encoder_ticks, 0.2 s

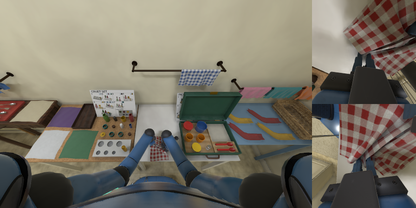R joints -23 4 73 0 -86 -96, 402 -87 16, -16 -7 -99, 86 48 -17, 17. L joints -26 8 70 -1 -76 -35, 448 51 15, 0 0 -100, -88 -48 0, 15. Torso joints 821. Base. Head 0 50. Camera 141 5 963, 63 0 -78, 0 -100 0
1791,2096,2881,2045,1067,954,17,1755,2135,2839,2040,1180,1648,15,821,0,0,2048,2049,2618

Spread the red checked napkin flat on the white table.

1801,2098,2886,2049,1062,944,16,1754,2143,2836,2039,1172,1649,15,817,0,0,2048,2048,2618
